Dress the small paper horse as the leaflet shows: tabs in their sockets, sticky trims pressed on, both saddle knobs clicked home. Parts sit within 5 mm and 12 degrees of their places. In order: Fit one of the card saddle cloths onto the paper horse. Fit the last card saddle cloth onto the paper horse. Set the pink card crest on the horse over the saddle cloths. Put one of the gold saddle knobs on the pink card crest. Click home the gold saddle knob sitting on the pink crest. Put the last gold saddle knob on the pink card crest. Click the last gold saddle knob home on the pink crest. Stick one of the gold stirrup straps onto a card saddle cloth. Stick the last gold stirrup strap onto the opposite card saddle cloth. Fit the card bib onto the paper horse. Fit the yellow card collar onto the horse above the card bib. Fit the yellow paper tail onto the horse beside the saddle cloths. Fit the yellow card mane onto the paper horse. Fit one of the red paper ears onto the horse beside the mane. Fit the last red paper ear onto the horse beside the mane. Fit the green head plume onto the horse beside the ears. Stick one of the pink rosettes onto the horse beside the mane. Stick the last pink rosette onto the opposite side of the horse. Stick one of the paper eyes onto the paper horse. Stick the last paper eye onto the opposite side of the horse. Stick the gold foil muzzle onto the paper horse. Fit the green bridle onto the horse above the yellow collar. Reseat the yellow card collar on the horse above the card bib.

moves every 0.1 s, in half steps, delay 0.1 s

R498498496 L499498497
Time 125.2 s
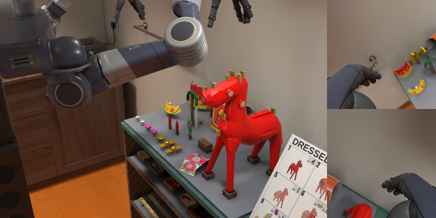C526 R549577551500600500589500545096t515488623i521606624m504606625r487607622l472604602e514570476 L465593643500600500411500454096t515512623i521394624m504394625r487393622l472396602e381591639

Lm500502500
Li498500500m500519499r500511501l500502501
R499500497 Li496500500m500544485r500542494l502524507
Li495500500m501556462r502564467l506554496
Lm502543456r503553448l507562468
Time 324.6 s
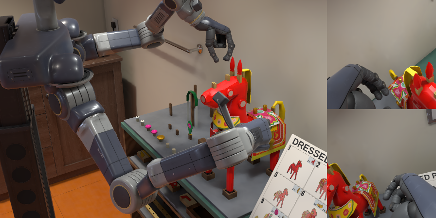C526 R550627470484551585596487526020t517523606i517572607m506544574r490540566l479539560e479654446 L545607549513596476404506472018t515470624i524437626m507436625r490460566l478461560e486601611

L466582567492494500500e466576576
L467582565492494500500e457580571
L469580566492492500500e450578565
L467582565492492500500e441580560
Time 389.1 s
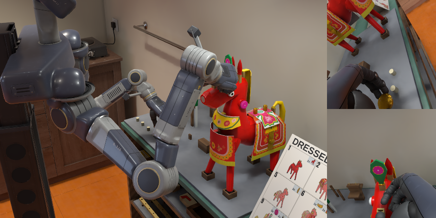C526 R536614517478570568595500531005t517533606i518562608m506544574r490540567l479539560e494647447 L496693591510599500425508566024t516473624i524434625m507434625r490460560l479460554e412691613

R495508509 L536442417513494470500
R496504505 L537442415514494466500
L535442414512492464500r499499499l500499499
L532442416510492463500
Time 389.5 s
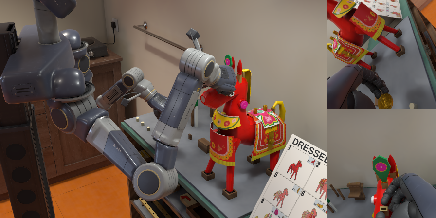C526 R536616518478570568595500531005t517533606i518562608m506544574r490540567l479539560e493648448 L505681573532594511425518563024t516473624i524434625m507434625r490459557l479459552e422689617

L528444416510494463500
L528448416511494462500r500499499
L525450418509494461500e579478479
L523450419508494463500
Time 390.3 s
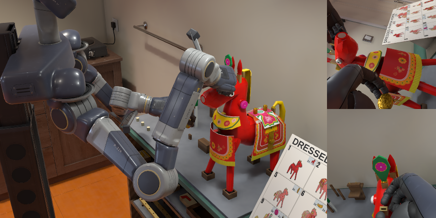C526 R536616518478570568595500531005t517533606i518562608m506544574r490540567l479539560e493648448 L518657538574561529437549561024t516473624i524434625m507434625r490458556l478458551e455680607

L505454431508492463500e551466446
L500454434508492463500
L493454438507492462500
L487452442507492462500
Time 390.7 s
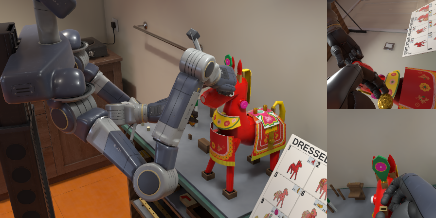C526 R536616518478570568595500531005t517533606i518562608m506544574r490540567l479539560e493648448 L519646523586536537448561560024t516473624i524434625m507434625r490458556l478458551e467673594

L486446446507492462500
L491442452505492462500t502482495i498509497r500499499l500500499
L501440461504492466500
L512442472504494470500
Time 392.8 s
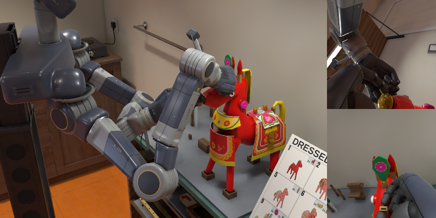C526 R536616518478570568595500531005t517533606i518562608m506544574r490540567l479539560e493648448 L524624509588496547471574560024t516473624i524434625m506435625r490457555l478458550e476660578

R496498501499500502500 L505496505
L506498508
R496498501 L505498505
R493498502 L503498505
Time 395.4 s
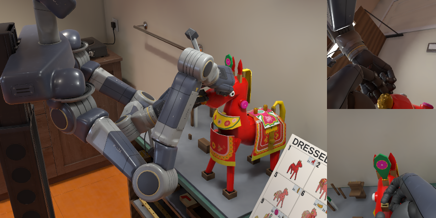C526 R534616518477569568595501531005t517533606i518562608m506544574r490540567l479539560e493648447 L526624510588497547471575560024t516473624i524434625m506435625r490457555l478458550e477659579

R499500502 Lt500502500i500498500m500498500
R501498502 Lt500503500i500497500m500497500
R501496502 L497498503t500504500i500496500m500496500
R502488494 L485498496t500510500i500490500m500488500r500502504l500501503
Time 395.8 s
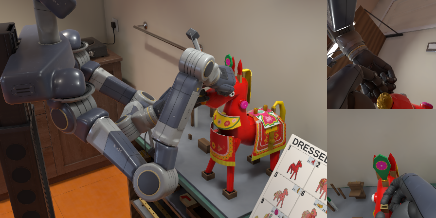C526 R535616518477569568595501531004t517533606i518560607m506544574r490540567l479539560e493648448 L527624511588498547470575559029t516476624i524431625m506432626r490457555l478458550e477659579

R505480483i500501500 L470500487t500517500i500483500m500482500
R509480469501502498500i500502500 L455504483t499522500i500477500m500477500r500502507l501502506
R512488458502502499500 L445514489502502499500i500484500r500500504l501501503
R517506438509500498500 L452538522509504498500r500500503
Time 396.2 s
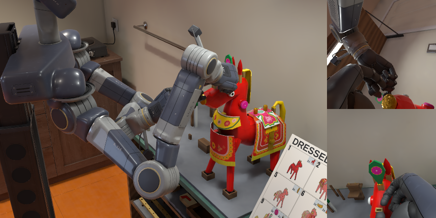C526 R537613514478570568595500530004t517533606i518560607m506544574r490540567l479539560e494646446 L521624508588498547470575559062t516491625i524414626m507414626r490459560l478460554e476660576

R522524423513500498500e464538481 L470558560515506498500i500498500r500500502l500500502e487538582
R524534415516502496500e457544482 L491564583517506499500r500500502e481536609
R524536409516502496500 L503560590516506502500r500500502e473528617
R524536407516502496500 L511552593515504506500r500500502l500500502e469518618
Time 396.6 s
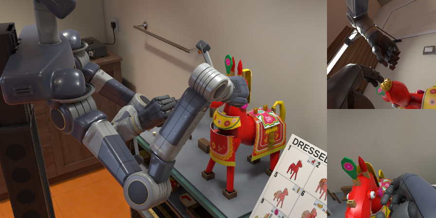C526 R542617498480563575595496530005t517533606i518561607m506544574r490540567l479539560e487652443 L515635518590492543474569568081t515501624i524406626m507405626r490459564l478461557e472667591

R524536407516502496500 L516546596514502510500e465506615
R522532417514502496500 L516540598515502515500r500501501l501500501e461496614
R517526432511502497500 L509536600514500516500r500501501l501500501e458484611
R512520451507502498500 L505534601513500518500e455472606
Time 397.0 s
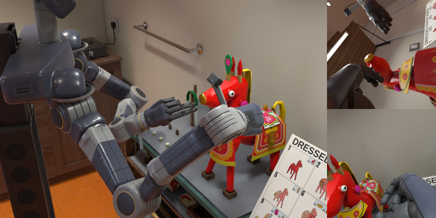C526 R548624478483554582596489527005t517533606i518561607m506544574r490540567l479539560e481657441 L518646538592494539472559576081t515501624i524406626m507405626r490459565l478461559e465669617

R505512468504502499500 L502532602513500520500e450460604
R502504486 L500530604512498522500e447448599
R499500498500500500500 L498528603514498523500
L496530603514498523500
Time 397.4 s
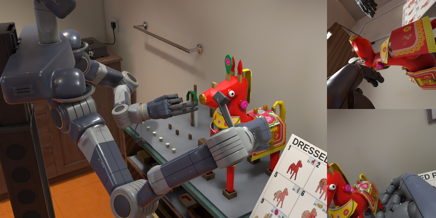C526 R550628470484551585596488526005t517533606i518561607m506544574r490540567l479539560e480658440 L519654560592504538464545582081t515501624i524406626m507405626r490460566l479461560e454660640

L492530602514496525500
L491528599514496525500e432414570
L491528599512498524500e430406557
L490530601512498524500e427404544
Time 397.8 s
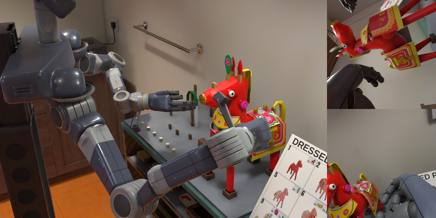C526 R550628470484551584596488526005t517533606i518561607m506544574r490540567l479539560e480658440 L518660580590514540457531585081t515501624i524406626m507405626r490460566l479461560e439643658

L488530601514498525500
L486530600514498525500
L487528598512498522500
L492524587511498520500e454432501
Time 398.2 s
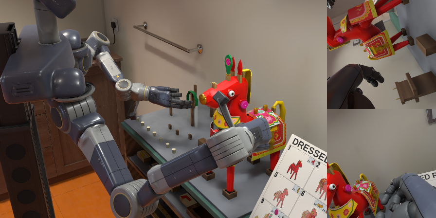C526 R550628470484551584596488526005t517533606i518561607m506544574r490540567l479539560e480658440 L516668605586528544452512587081t515501624i524406626m507405626r490460566l479461560e422623666

L501522571508498515500e478452498
L512518547506498510500e494482498
L518512526e506500500
L512504510e508504500
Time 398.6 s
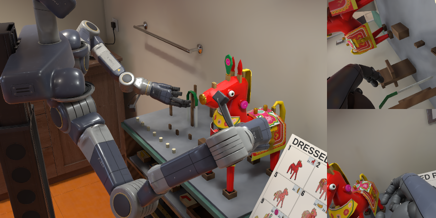C526 R550628470484551584596488526005t517533606i518561607m506544574r490540567l479539560e480658440 L516674621581534547450500587081t515501624i524406626m507405626r490460566l479461560e414613666

L503500503e506500500
Le502500501
hold
L500500500
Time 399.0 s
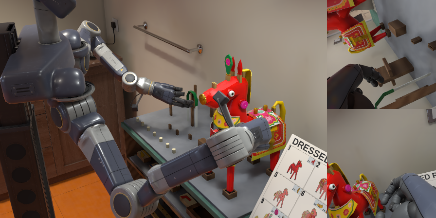C526 R550628470484551584596488526005t517533606i518561607m506544574r490540567l479539560e480658440 L518674622581534547450500587081t515501624i524406626m507405626r490460566l479461560e415613666

L509504505
L520508512
L527510516
L527510516e517516499
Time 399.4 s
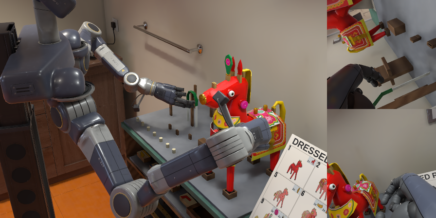C526 R550628470484551584596488526005t517533606i518561607m506544574r490540567l479539560e480658440 L520676623581534547450500586081t515501624i524406626m507405626r490460566l479461560e416615666

L521508512e515510500
L514506510e508508500
L507502506e502508501
Le502502501
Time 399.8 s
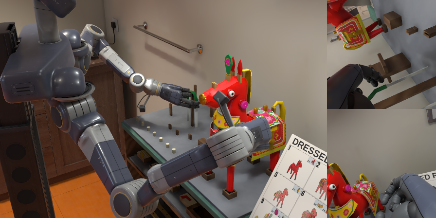C526 R550628470484551584596488526005t517533606i518561607m506544574r490540567l479539560e480657440 L525678626581535547450500586081t515501624i524406626m507405626r490460566l479461560e419617666

hold
hold
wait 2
L498500499
L499500498
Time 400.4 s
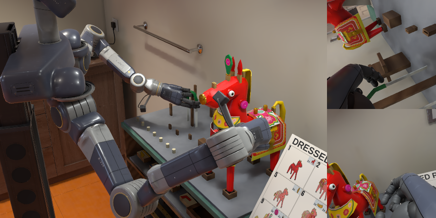C526 R550628470484551584596488526005t517533606i518561607m506544574r490540567l479539560e480658440 L526678626581534547450500586081t515501624i524406626m507405626r490460566l479461560e419618666

hold
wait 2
Lt500495500i500504500m500504500
hold
Lt500495500i500504500m500504500
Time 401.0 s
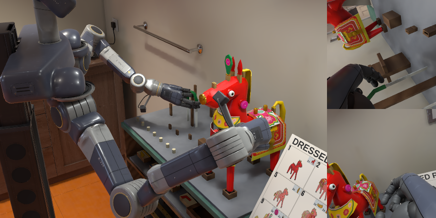C526 R550628470484551584596488526005t517533606i518561607m506544574r490540567l479539560e480657440 L526678626581534547450500586077t515499624i524408626m506407626r490460566l479461560e419618666

Lt500495500i500504500m500505500
Lt500495500i500504500m500505500
Lt500495500i500504500m500505500
Lt501500500i500504500m500505500
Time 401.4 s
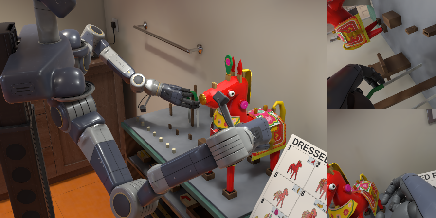C526 R550628470484551584596488526005t517533606i518561607m506544574r490540567l479539560e480657440 L526678626581534547450500586067t515494624i524412626m506413626r490460566l479461560e419618666

Lt500501500i500499500m500505500
Lt500496500i500501500m500501499
Lt500489500i499502500m500502499r500500497l500500498
Lt501487500i499505500m500503499
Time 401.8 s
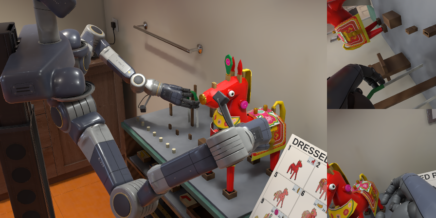C526 R550628470484551584596488526005t517533606i518561607m506544574r490540567l479539560e480657440 L526678626581534547450500586066t515494624i524413626m507415625r490460566l479461560e419618666

Lr500500497l501500497
Li500506500m500506500r500500497l501500497e489518501
Lt500490500r500500497e475544499
Lr500500497l500500498e465556498
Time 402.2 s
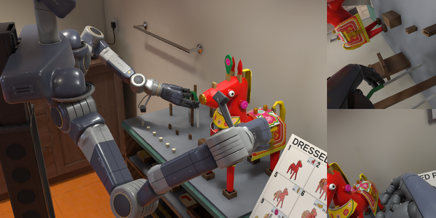C526 R550628470484551584596488526005t517533606i518561607m506544574r490540567l479539560e480658440 L526678626581534547450500586063t515492624i524413625m507415625r490460562l479460556e418619666

Lr500500497l500500498e464558496
Le469554493
Lr500499497l500499498e474550490
Le478546490
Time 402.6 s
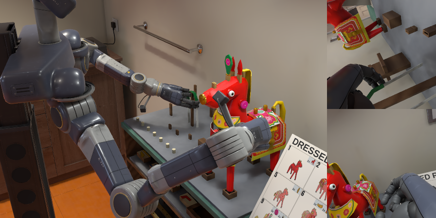C526 R550628470484551584596488526005t517533606i518561607m506544574r490540567l479539560e480658440 L526678626581534547450500586063t515492625i524414625m507415626r490460559l479460554e411631665

Le480544488
L498496501r499499499l500499498e484534489
L498486501e494506498
L498476499e505482505
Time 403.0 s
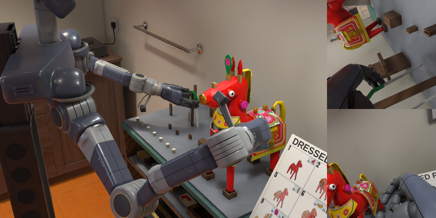C526 R550628470484551584596488526005t517533606i518561607m506544574r490540567l479539560e480658440 L526677626581535547450500586063t515492625i524414625m507415626r490459557l478459552e406640663

L495460496r500499499e505460512
L487450494501500498500e501446513
L475450487
L464450479
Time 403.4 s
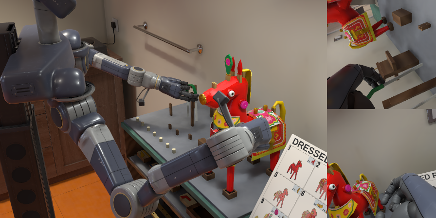C526 R550628471484551584596488526005t517533606i518561607m506544574r490540567l479539560e480658440 L524668625581534547450500587063t515492625i524414625m507415626r490458556l478459551e406633665

L462452473
L467456464500502500500
L483466437499502502500
L500476413499504504500
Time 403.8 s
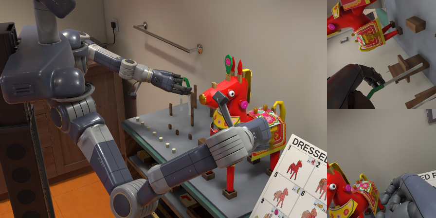C526 R550628470484551584596488526005t517533606i518561607m506544574r490540567l479539560e480658440 L517659618582534547450500587063t515492625i524414625m507415626r490458556l478459551e404622666

L508480400499506504500
L507480396499504504500
L503478395499504504500e636486474
L501478394501504504500
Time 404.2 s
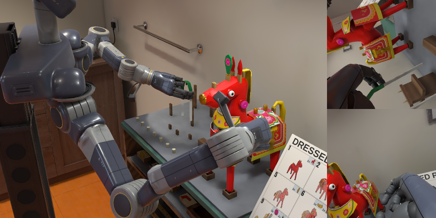C526 R550628471484551584596488526005t517533606i518561607m506544574r490540567l479539560e480658440 L519654595582538543454499589063t515492625i524414625m507415626r490458556l478459551e426619665

L498478396501504504500
L496476397499504502500e628490430
L494474396499504502500
L492474396501504502500
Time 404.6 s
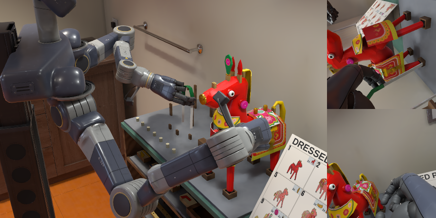C526 R550628470484551584596488526005t517533606i518561607m506544574r490540567l479539560e480657440 L519649572582540541456498590063t515492625i524414625m507415626r490458556l478459551e456616654

L490474397501502504500e598492397
L488472397e586486389
R498496501 L486470396499502502500e570482387
L485468398e555482387
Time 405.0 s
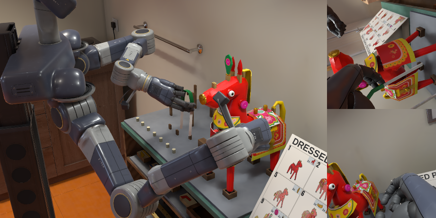C526 R550628470484551584596488526005t517533606i518561607m506544574r490540567l479539560e480658440 L517644549582542540458496590063t515492625i524414625m507415626r490458556l478459551e478614631

L485466400e542482387
L486462402e529482390
L488456405501500498500e517476390
L489450407501498496500e507474394
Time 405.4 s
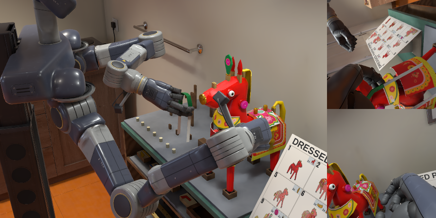C526 R550628470484551584596488526005t517533606i518561607m506544574r490540567l479539560e480658440 L514636527581542540458496591063t515492625i524414625m507415626r490458556l478459551e488609606

L503440416500496492500e499472408
L520432429499494489500e492470425
L542434456499492489500
L555446480498492491500
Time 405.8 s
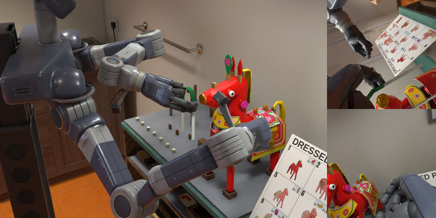C526 R550628470484551584596488526005t517533606i518561607m506544574r490540567l479539560e480658440 L517623509582537544453498589063t515492625i524414625m507415626r490458556l478459551e488603585

L557468506498494493500
L548488522
L540498526
L537500525e502500530
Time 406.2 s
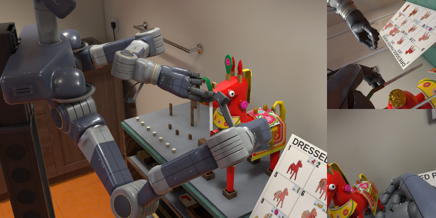C526 R550628470484551584596488526005t517533606i518561607m506544574r490540567l479539560e480658440 L529617511581535547450500586063t515492625i524414625m507415626r490458556l478459551e487601585

L529502521
L522500517
L512500510
L503498505
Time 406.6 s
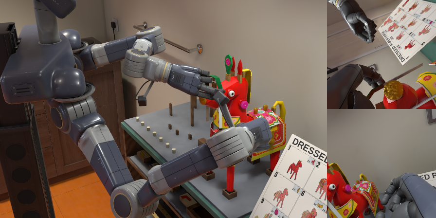C526 R550628470484551584596488526005t517533606i518561607m506544574r490540567l479539560e480658440 L535617514581535547450500587063t515492625i524414625m507415626r490458556l478459551e488601590

hold
hold
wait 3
L495498503
hold
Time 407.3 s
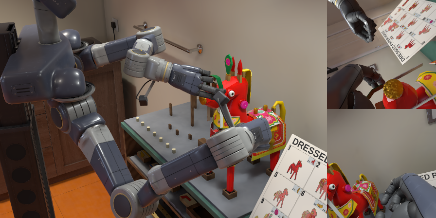C526 R550628470484551584596488526005t517533606i518561607m506544574r490540567l479539560e480658440 L536617515581535547450500587063t515492625i524414625m507415626r490458556l478459551e488601591

hold
hold
L499500504506500502500
L498502506510502503500
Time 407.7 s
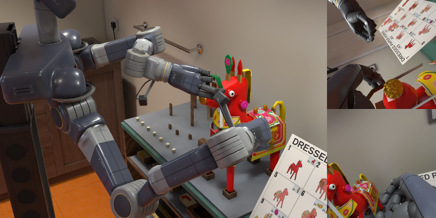C526 R550628470484551584596488526005t517533606i518561607m506544574r490540567l479539560e480658440 L535617515581534547450500587063t515492625i524414625m507415626r490458556l478459551e488601591

L498502506512502503500
L498502506512502503500
L497500503
hold
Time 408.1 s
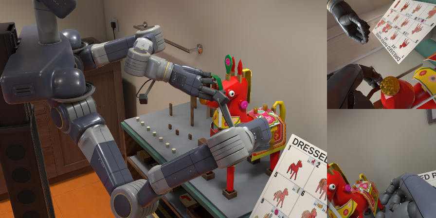C526 R550628470484551584596488526005t517533606i518561607m506544574r490540567l479539560e480658440 L536618516581532548452491587063t515492625i524414625m507415626r490458556l478459551e487600591

L498504501
L498508501
L498510501
L498510501
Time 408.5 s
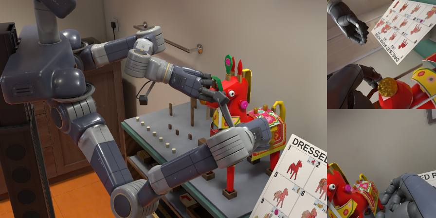C526 R550628470484551584596488526005t517533606i518561607m506544574r490540567l479539560e480658440 L536619516581532548452491587063t515492625i524414625m507415626r490458556l478459551e487601591

L497510503
L497508503
L498504501
L498502501
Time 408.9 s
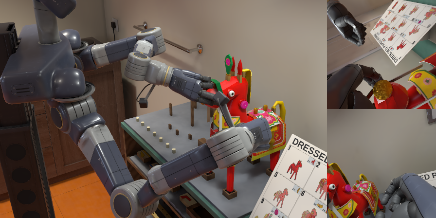C526 R550628470484551584596488526005t517533606i518561607m506544574r490540567l479539560e480658440 L536621516581532548452491587063t515492625i524414625m507415626r490458556l478459551e488602591

hold
hold
Lt501492499i500503500m499504499r500499500
Lt500497500i500501500m500501500
Lt500501500i500499500m500499500r500501500
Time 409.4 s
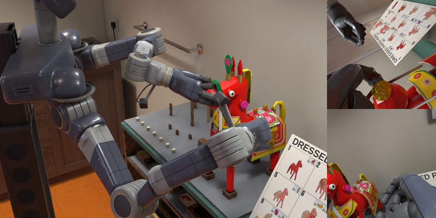C526 R550628470484551584596488526005t517533606i518561607m506544574r490540567l479539560e480658440 L536622516581532548452491587063t515492625i524414625m507415626r490458556l478459551e488602591

Lt500502500i500498500m500498500r500501500
Lt500503500i500497500m500497500
Lt500504500i500496500m500496500
Lm500496500
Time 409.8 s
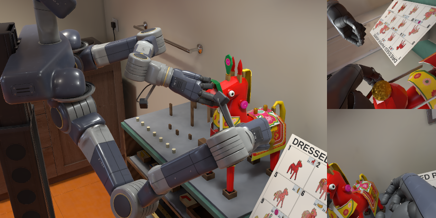C526 R550628470484551584596488526005t517533606i518561607m506544574r490540567l479539560e480658440 L536622516581532548452491587068t515494624i524411625m506413626r490459556l478459551e488602591

Lm500497500r500501502l501502502
Lr500501506l500502505
Lr500501505l500501504
L496498501l500501503
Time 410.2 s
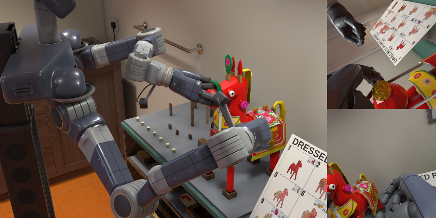C526 R550628470484551584596488526005t517533606i518561607m506544574r490540567l479539560e480658440 L536622516581532548452491587074t515498624i524408625m507409626r490459558l479460553e488602591

L487494496r500500502l501500504
L478490490r500500502
L466486482r500500502l500499503e496486478
L458482478r500500502l500500502
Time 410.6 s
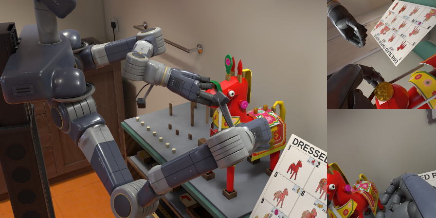C526 R550628470484551584596488526005t517533606i518561607m506544574r490540567l479539560e480658440 L534621514581533548452491587075t515498624i524408625m507409626r490460563l479461558e488602589

L455482477r500500502
L453482476r500500502
L453480476
L455480477
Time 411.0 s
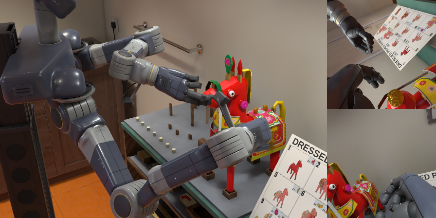C526 R550628470484551584596488526005t517533606i518561607m506544574r490540567l479539560e480658440 L524617509581532548452491587075t515498624i524408625m507409626r490460565l479461560e486599583

L458484478
L466488482e491488473
L479492492
L492496500
